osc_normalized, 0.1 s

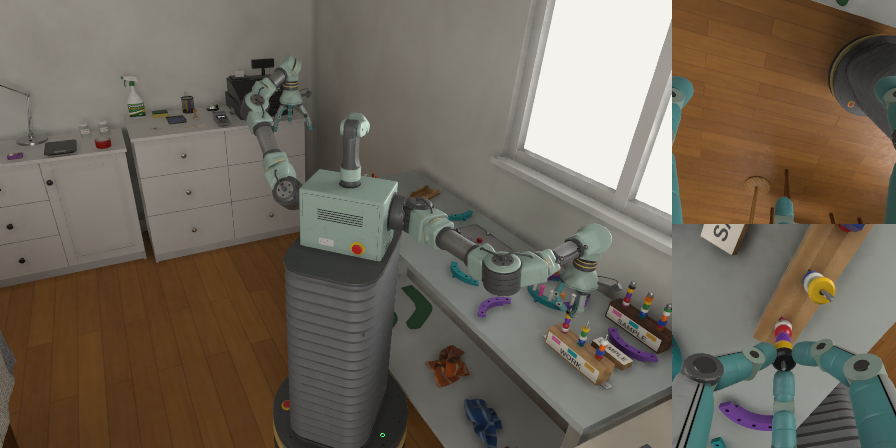R -32 -699 146, -1 0 -100, -70 71 0, 16, tips 0 -16 147, 14 8 147, -14 8 146. L 498 414 399, 0 0 -100, 0 -100 0, 142, tips 0 82 147, 71 -41 147, -71 -41 147. Base. Camera -1323 -427 1044, 82 29 -49, 34 -94 2

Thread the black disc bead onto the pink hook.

[0.000, 0.000, 0.000, 0.000, 0.000, 0.000, 0.75, 0.000, -0.010, 0.001, 0.010, 0.007, 0.001, -0.010, 0.007, 0.001, 0.000, 0.000, 0.000, 0.000, 0.000, 0.000, -1.00, 0.000, 0.000, 0.000, 0.000, 0.000, 0.000, 0.000, 0.000, 0.000, 0.000, 0.000, 0.000]
